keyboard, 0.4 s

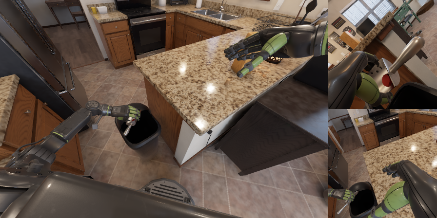R 199 158 306, -74 67 6, 8 -1 100, 96, tips 15 -12 123, 21 106 124, 4 106 125, -13 107 122, -28 104 102. L -187 576 390, 49 86 12, -87 49 2, 55, tips 13 -12 124, 21 -80 125, 5 -83 125, -13 -88 122, -27 -82 110. Camera 1380, 0 77 64, 100 0 0

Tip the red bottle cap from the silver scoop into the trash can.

L> d1 x15 thumb 2 0 0 index 0 -1 0
